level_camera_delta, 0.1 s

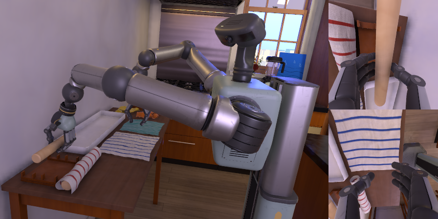R -103 373 1112, 1 100 -1, 99 -1 -14, 40, tips 0 -30 145, 23 28 147, 0 28 146, -23 28 146. L -398 422 875, -31 95 5, -94 -32 14, 29, tips 0 24 144, 23 -23 146, 0 -23 146, -23 -23 146. Base. Camera 545, 2 27 96, 100 -8 0

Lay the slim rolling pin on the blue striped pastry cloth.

R501500500500500500499t500500500i500500500m500500500r500500500 L542494498499500492485t500480492i500511496m500510497r500512497 B500500500
